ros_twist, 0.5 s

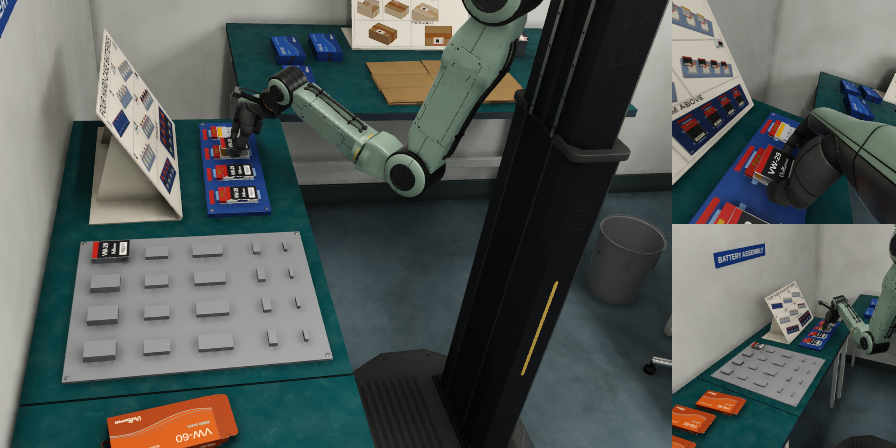R 466 -449 39, 36 0 -93, 0 -100 0, 32, tips 19 20 148, 19 90 150, 8 53 80, -13 50 71. Base. Camera 628 1054 911, -23 -77 -59, -97 21 9

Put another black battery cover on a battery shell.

twist: {linear: {x: 0.002, y: -0.001, z: -0.009}, angular: {x: -0.01, y: 0.00, z: 0.00}}
gripper: {position: 0.016}
thumb: {thumb_x: 0.000, thumb_y: 0.000, thumb_z: 0.000}
index: {index_x: 0.000, index_y: 0.000, index_z: 0.000}
middle: {middle_x: 0.000, middle_y: 0.000, middle_z: 0.000}
ring: {ring_x: 0.000, ring_y: 0.000, ring_z: 0.000}
cmd_vel: {linear: {x: 0.000, y: 0.000}, angular: {z: 0.000}}
